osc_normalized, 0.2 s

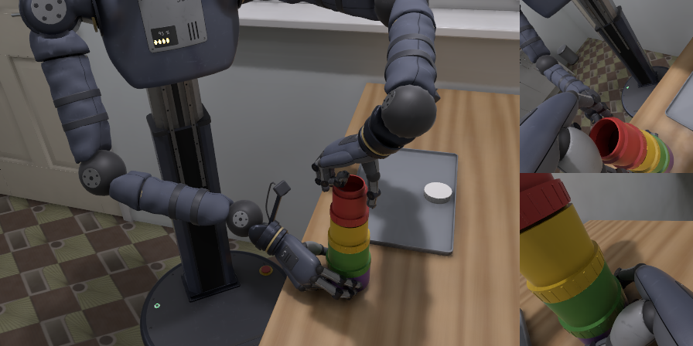R 538 176 22, 14 84 -53, 99 -16 0, 74, tips 15 1 125, 24 90 126, 7 91 125, -10 43 56, -22 42 51. L 538 179 219, 1 0 -100, 88 48 1, 72, tips 15 -3 124, 24 -90 126, 7 -90 125, -10 -40 66, -21 -39 59. Base. Camera 1180 -167 792, -78 23 -59, 34 94 -8

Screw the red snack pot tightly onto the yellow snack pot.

[0.000, 0.000, 0.000, 0.000, 0.000, 0.000, -0.24, 0.000, 0.000, 0.000, 0.000, 0.000, 0.000, 0.000, 0.000, 0.000, 0.000, 0.000, 0.000, 0.000, 0.000, 0.000, 0.000, 0.000, 0.000, -0.009, 0.005, 0.675, -0.50, 0.000, 0.000, 0.000, 0.000, 0.000, 0.000, 0.000, 0.000, 0.000, 0.000, 0.000, 0.000, 0.000, 0.000, 0.000, 0.000, 0.000, 0.000]
